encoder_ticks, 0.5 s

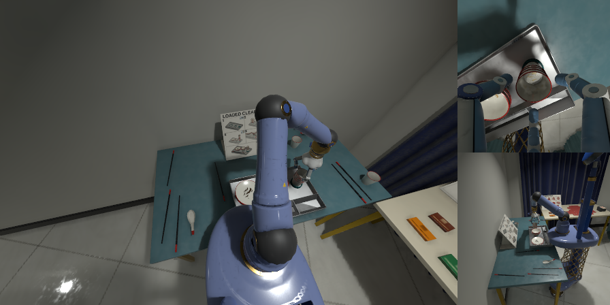R joints 7 51 -59 110 56 52 55, 335 -347 915, -1 -3 -100, -86 -51 2, 77, tips 0 -46 146, 40 23 146, -40 23 146. Torso joints 582. Base. Camera 14 134 1601, 61 -14 -78, -23 -97 0
2126,2630,1372,3300,2681,2642,2675,77,0,-46,146,40,23,146,-40,23,146,582,0,0,2048

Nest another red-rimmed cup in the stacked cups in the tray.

2093,2582,1317,3287,2617,2695,2717,78,0,-46,146,41,24,146,-41,24,146,582,0,0,2048
